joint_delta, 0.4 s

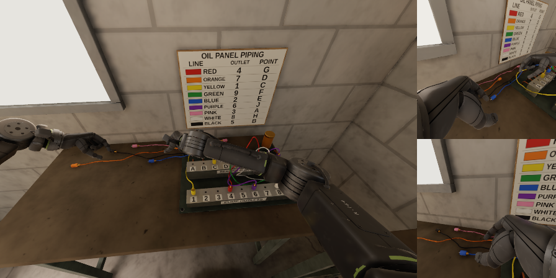R joints 65 11 -76 92 29 -54 100, 554 159 152, 5 69 -73, 100 -1 6, 17, tips 12 19 104, 13 60 105, 6 37 62, -8 34 55, -18 33 50. L joints 54 80 -55 88 124 -59 -1, 498 367 179, -18 -61 -77, -98 19 8, 17, tips 13 -19 104, 12 -60 105, 5 -37 62, -8 -34 55, -18 -33 50. Torso joints 743. Base. Head 0 42. Camera 135 -5 570, 74 0 -67, 0 -100 0

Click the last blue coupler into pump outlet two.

R498513503519498497504501t500500500i500500500m500500500l500500499 L502508500522494508515501t500500500i500500500m500500501r500500500l500500500 B517532554
